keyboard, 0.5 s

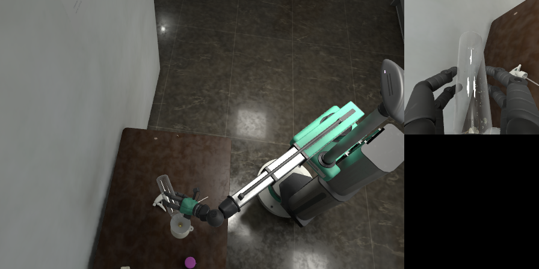R -60 1406 354, -81 38 44, 52 82 25, 45, tips 19 -31 146, 18 30 147, -18 26 146, -18 -26 146. Camera 1667, 6 90 43, 100 -6 0

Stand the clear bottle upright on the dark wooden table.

> a13 f18 w38 k19 e5 j4 x14
